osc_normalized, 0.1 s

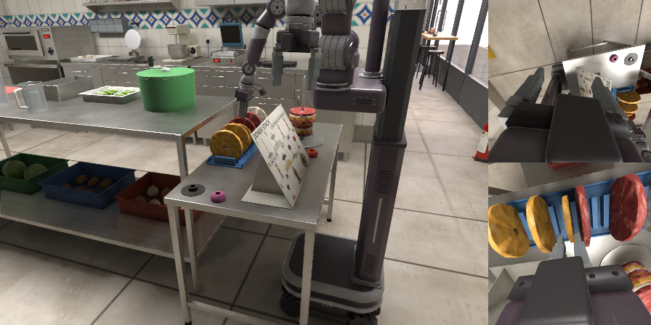R 497 -125 890, 16 0 -99, 2 -100 0, 20. L 126 478 1168, 2 10 -99, 93 -36 -1, 94. Base. Camera -49 1300 1328, 33 -85 -41, -94 -35 -3

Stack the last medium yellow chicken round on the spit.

[0.004, 0.000, -0.018, 0.000, 0.000, 0.000, 0.58, 0.000, 0.000, 0.000, 0.000, 0.000, 0.000, -1.00, 0.000, 0.000, 0.000]
